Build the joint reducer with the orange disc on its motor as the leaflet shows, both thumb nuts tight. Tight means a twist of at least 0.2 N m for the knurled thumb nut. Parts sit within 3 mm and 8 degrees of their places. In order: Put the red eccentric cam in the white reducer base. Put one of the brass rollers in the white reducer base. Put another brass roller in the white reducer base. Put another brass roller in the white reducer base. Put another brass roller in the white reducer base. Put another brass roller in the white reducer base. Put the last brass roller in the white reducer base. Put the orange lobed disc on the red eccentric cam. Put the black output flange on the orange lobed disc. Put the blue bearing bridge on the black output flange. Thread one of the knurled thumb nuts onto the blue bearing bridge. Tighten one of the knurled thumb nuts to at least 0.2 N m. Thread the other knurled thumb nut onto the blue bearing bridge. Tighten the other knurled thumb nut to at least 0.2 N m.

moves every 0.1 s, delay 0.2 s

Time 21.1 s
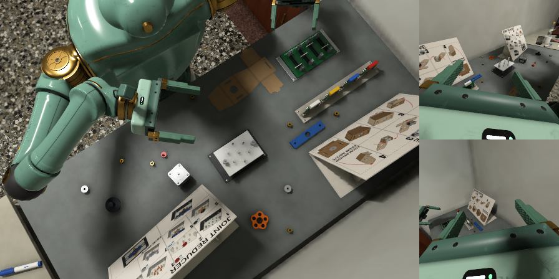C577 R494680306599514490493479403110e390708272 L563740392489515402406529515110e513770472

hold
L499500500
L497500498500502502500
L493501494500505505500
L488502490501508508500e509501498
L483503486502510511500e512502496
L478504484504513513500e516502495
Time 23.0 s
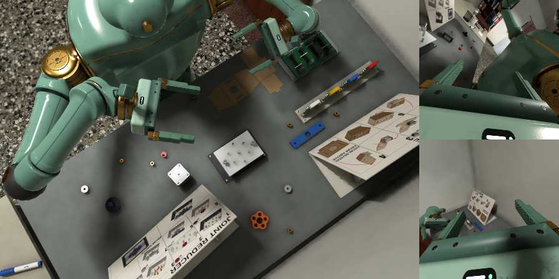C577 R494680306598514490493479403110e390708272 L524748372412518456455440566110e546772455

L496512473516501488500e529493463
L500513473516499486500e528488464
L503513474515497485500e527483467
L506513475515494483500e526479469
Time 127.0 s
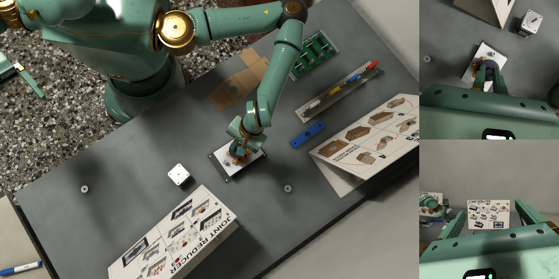C577 R398680305567514427430479431110e298708349 L523777305479594473420500560017e555714388

L500506501
L500502500
L500501500
Le500504501
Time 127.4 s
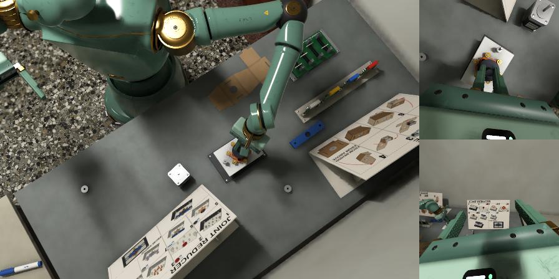C577 R398680305567514427430479432110e298708349 L525783306479594473421500561017e555714389

hold
hold
hold
hold
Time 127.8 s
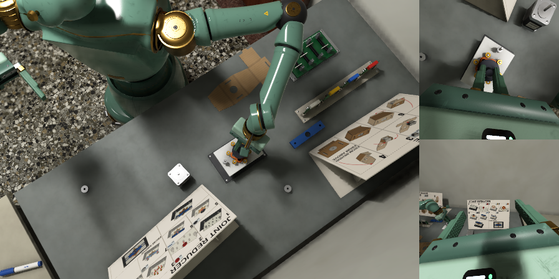C577 R398680305567514427430479431110e298708349 L525784306479594473421500561017e555716389

L500501500
L500503500
L500504500
L500505500
L500505500500500499500
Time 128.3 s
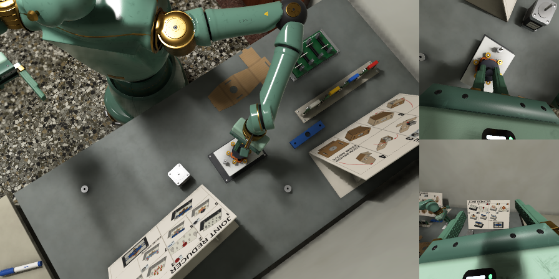C577 R398680305567514427430479431110e298708349 L525784306479594473421500561017e555716388

L500504500
L500504500
L500504500
L500503501
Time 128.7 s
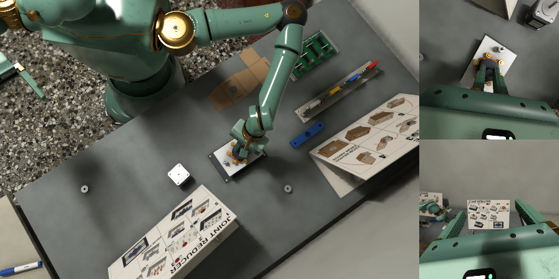C577 R398680305567514427430479431110e298708349 L525786305480594473421500561017e555716387

L499502502
L499502502
L499502501
L500503500
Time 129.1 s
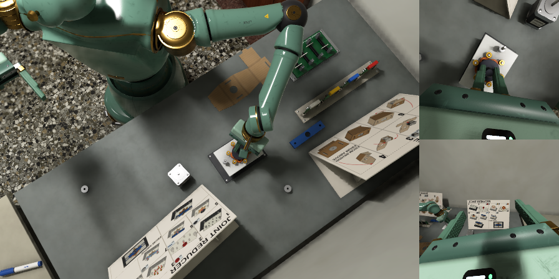C577 R398680305567514427430479431110e298708349 L525788306480594473421500561017e555716387

L500503500
L500502501
hold
hold
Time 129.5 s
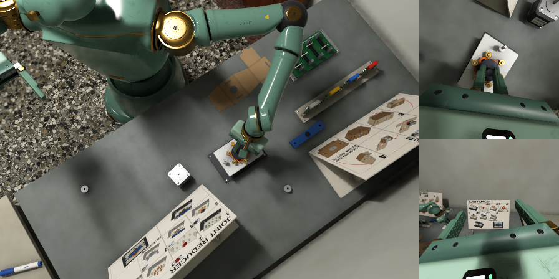C577 R398680305567514427430479431110e298708349 L525789306480594473421500561017e555716387

L500500500
hold
hold
hold
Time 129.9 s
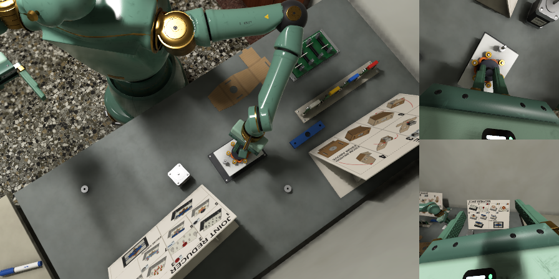C577 R398680305567514427430479431110e298708349 L525789306480594473421500561017e555716387

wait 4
L500500500500500500510
hold
hold
hold
L500497501
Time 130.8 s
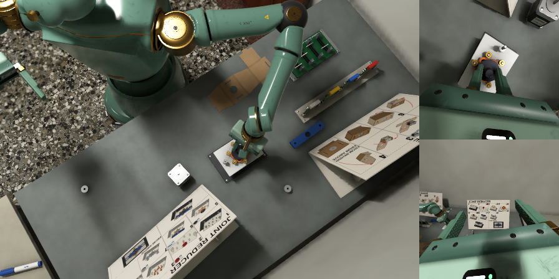C577 R398680305567514427430479431110e298708349 L525790306480594473421500561027e555716386

L500489501
L501482501500499500500
L507481499500496500500
L512484497500492500500
L513490496500487501500
